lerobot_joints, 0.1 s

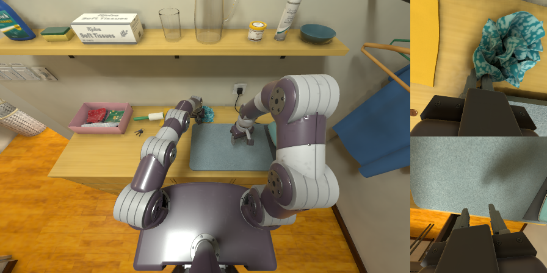R joints -3 8 33 108 0 31 -17, 384 -172 1057, 0 0 -100, 34 -94 0, 46. L joints -14 79 8 36 -4 45 16, 653 53 901, 21 0 -98, 0 -100 0, 14. Torso joints 816. Base. Head 0 57. Camera 13 -1 1678, 54 0 -84, 0 -100 0
{"right_j1.pos": -3.0, "right_j2.pos": 7.6, "right_j3.pos": 32.9, "right_j4.pos": 108.2, "right_j5.pos": 0.2, "right_j6.pos": 31.1, "right_j7.pos": -17.2, "right_grip.pos": 49, "left_j1.pos": -13.9, "left_j2.pos": 79.2, "left_j3.pos": 8.4, "left_j4.pos": 35.6, "left_j5.pos": -3.8, "left_j6.pos": 45.1, "left_j7.pos": 16.2, "left_grip.pos": 15, "t1.pos": 815.7, "forward.pos": 0.0, "left.pos": 0.0, "turn_left.pos": 0.0, "pan.pos": 0.1, "tilt.pos": 57.3}

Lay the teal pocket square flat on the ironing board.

{"right_j1.pos": -2.9, "right_j2.pos": 7.6, "right_j3.pos": 32.9, "right_j4.pos": 108.2, "right_j5.pos": 0.2, "right_j6.pos": 31.1, "right_j7.pos": -17.2, "right_grip.pos": 49, "left_j1.pos": -14.1, "left_j2.pos": 79.1, "left_j3.pos": 8.5, "left_j4.pos": 35.7, "left_j5.pos": -3.8, "left_j6.pos": 45.0, "left_j7.pos": 16.3, "left_grip.pos": 15, "t1.pos": 815.7, "forward.pos": 0.0, "left.pos": -0.2, "turn_left.pos": 0.0, "pan.pos": 0.1, "tilt.pos": 57.3}
